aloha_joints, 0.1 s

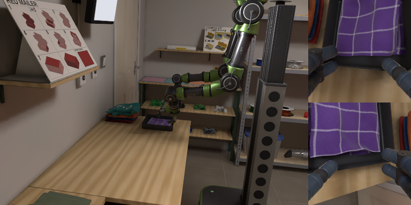R joints 2 4 77 18 -90 -19, 533 -137 91, 50 43 -75, 83 1 56, 59, tips 0 -39 145, 12 37 146, -12 37 146. L joints -6 4 75 26 -86 -17, 521 59 89, 48 -54 -69, -83 -1 -56, 59, tips 0 39 145, 12 -37 147, -12 -37 147. Torso joints 798. Base. Camera 302 1810 678, 16 -95 -27, -98 -18 4
[-0.100, 0.069, 1.301, 0.455, -1.509, -0.303, 0.47, 0.000, 0.039, 0.145, 0.012, -0.037, 0.147, -0.012, -0.037, 0.147, 0.028, 0.070, 1.347, 0.322, -1.578, -0.331, 0.47, 0.000, -0.039, 0.145, 0.012, 0.037, 0.146, -0.012, 0.037, 0.146, 0.798, 0.000, 0.000, 0.000]

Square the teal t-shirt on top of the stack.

[-0.080, 0.043, 1.359, 0.452, -1.545, -0.306, 0.47, 0.000, 0.039, 0.145, 0.012, -0.037, 0.147, -0.012, -0.038, 0.147, 0.048, 0.049, 1.400, 0.319, -1.614, -0.340, 0.47, 0.000, -0.039, 0.145, 0.012, 0.037, 0.146, -0.012, 0.038, 0.146, 0.798, 0.000, 0.000, 0.000]
